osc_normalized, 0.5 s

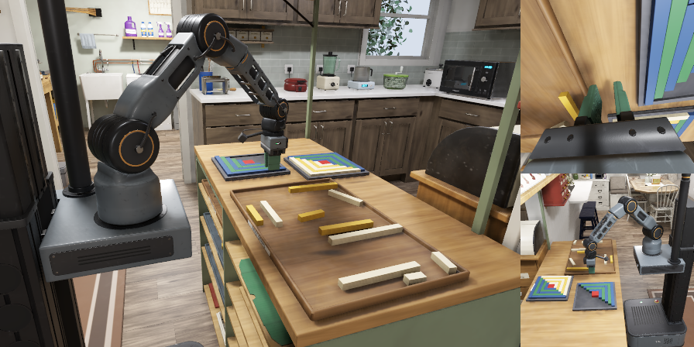R 518 226 69, 0 0 -100, 3 100 0, 23. Base. Camera 103 -757 435, 33 88 -35, 94 -35 2

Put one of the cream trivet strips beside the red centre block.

[0.079, -0.721, -0.002, 0.003, 0.008, -0.027, 0.52, 0.000, 0.000, 0.000]
